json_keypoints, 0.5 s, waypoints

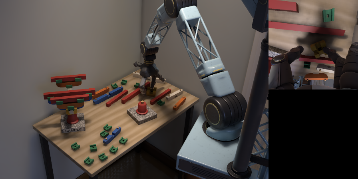R 591 -422 58, 0 -2 -100, -17 -99 2, 67, tips 0 -45 176, 30 122 159, 0 44 180, -30 122 159. Camera -102 1186 1226, 36 -74 -56, -89 -45 1
{"arm": {"points": [591.6, -420.5, 177.9, 598.4, -379.7, 57.2, 583.8, -465.1, 58.6], "thumb": [0.0, -45.5, 175.7], "index": [30.3, 122.1, 159.4], "middle": [0.0, 44.5, 180.5], "ring": [-30.3, 122.1, 159.3]}}

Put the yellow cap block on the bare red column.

{"arm": {"points": [571.4, -433.3, 189.3, 579.5, -393.2, 68.7, 585.7, -478.1, 70.9], "thumb": [0.0, -45.0, 175.6], "index": [30.3, 124.7, 156.7], "middle": [0.0, 43.5, 179.0], "ring": [-30.3, 124.7, 156.7]}}
